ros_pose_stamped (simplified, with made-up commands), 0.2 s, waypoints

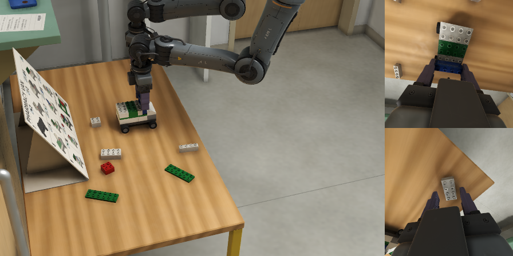R 344 -358 47, 0 0 -100, -68 -74 0, 52. L 411 -7 96, 0 -1 -100, -1 -100 1, 63. Base. Camera 751 1492 1183, -26 -74 -62, -95 31 3
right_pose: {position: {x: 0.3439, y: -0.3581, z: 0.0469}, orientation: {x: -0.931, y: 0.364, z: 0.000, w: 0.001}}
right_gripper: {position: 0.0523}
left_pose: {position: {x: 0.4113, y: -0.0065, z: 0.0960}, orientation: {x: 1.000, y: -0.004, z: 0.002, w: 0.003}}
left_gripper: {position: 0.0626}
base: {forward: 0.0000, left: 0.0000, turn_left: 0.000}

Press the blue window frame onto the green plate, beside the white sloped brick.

right_pose: {position: {x: 0.3434, y: -0.3584, z: 0.0467}, orientation: {x: -0.931, y: 0.364, z: 0.000, w: 0.001}}
left_pose: {position: {x: 0.4070, y: -0.0041, z: 0.0860}, orientation: {x: 1.000, y: -0.003, z: 0.001, w: 0.001}}
left_gripper: {position: 0.0493}
base: {forward: 0.0000, left: 0.0002, turn_left: 0.000}
